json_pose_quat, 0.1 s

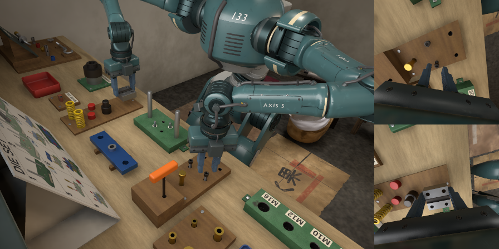R 366 -205 65, 0 0 -100, -100 3 0, 56. L 404 251 68, 0 0 -100, -83 56 0, 26. Base. Camera 796 547 573, -57 -55 -61, -74 67 7
{"right": {"position": [0.366, -0.205, 0.065], "rotation": [0.001, -0.695, 0.719, 0.000], "gripper": 0.056}, "left": {"position": [0.404, 0.251, 0.068], "rotation": [0.003, -0.468, 0.884, 0.000], "gripper": 0.026}, "base": [0.000, 0.000, 0.000]}

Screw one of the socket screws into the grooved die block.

{"right": {"position": [0.324, -0.172, 0.071], "rotation": [0.001, -0.698, 0.716, 0.000], "gripper": 0.046}}
